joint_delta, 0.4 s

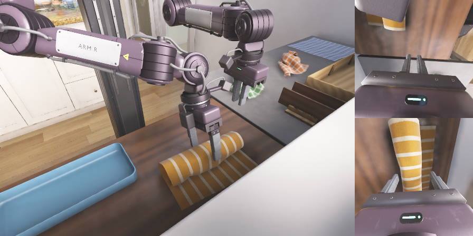R joints 26 10 -54 73 -28 -68 -8, 512 -1 55, 34 -3 -94, 94 -6 34, 85. L joints 2 -2 -2 95 -17 -97 -75, 458 183 103, 0 0 -100, -100 6 0, 16. Torso joints 889. Base. Camera 751 -249 439, -63 44 -64, 59 81 -3

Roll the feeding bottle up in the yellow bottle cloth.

R525485479432524546488500 B500500500
